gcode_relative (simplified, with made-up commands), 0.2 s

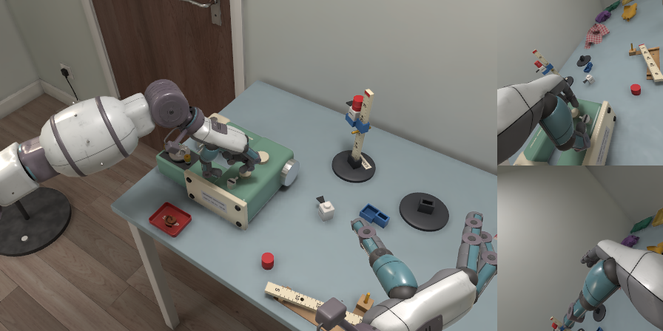R 711 -155 451, 87 47 -15, 49 -86 13, 119, tips 21 -14 152, 30 130 154, 6 130 155. L 871 292 140, 1 -2 -100, -70 71 -3, 24, tips 24 -28 133, 25 -89 135, 8 -55 93. Base. Camera 314 -179 931, 55 41 -72, 58 -82 -2

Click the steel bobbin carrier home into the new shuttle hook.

T2 G91 G1 X0.1 Y-1.1 Z-1.0 A0.0 B0.0 C0.0 S21.7
T2 M100 (thumb) -0.1 -1.5 0.2
T2 M100 (index) 0.1 1.3 0.2
